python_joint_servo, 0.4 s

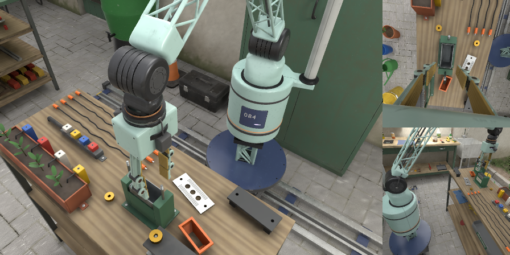R joints 14 33 88 0 59 -81, 826 -198 1033, 1 0 -100, -92 39 -1, 70. Torso joints 23. Base. Camera 1239 35 1695, -67 -21 -71, -30 95 0
arm.servo_j([0.243, 0.575, 1.529, -0.001, 1.032, -1.417])
arm.gripper.move(0.070)
torso.move(0.023)
base.move(0.000, 0.000, 0.000)

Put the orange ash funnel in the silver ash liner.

arm.servo_j([0.125, 0.609, 1.518, 0.002, 1.011, -1.149])
